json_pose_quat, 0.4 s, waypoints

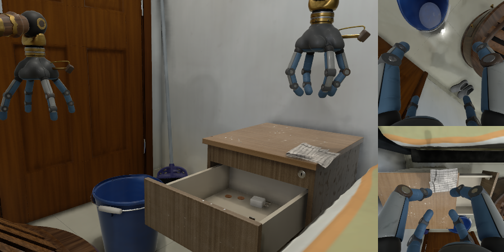R 827 -345 670, 0 0 -100, -71 71 0, 68, tips 0 -44 179, 44 0 179, 0 44 179, -44 0 179. L 336 381 576, 0 0 -100, 0 -100 0, 195, tips 0 110 179, 110 0 179, 0 -110 179, -110 0 179. Camera -53 -682 734, 71 67 -20, 69 -72 1
{"right": {"position": [0.827, -0.345, 0.670], "rotation": [0.001, 0.383, -0.924, 0.001], "gripper": 0.068, "thumb": [0.000, -0.044, 0.179], "index": [0.044, 0.000, 0.179], "middle": [0.000, 0.044, 0.179], "ring": [-0.044, 0.000, 0.179]}, "left": {"position": [0.336, 0.381, 0.576], "rotation": [0.000, -1.000, 0.000, 0.001], "gripper": 0.195, "thumb": [0.000, 0.110, 0.179], "index": [0.110, 0.000, 0.179], "middle": [0.000, -0.110, 0.179], "ring": [-0.110, 0.000, 0.179]}}

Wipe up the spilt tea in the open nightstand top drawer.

{"right": {"position": [0.827, -0.344, 0.597]}, "left": {"position": [0.336, 0.380, 0.503], "rotation": [0.000, -1.000, 0.000, 0.000]}}
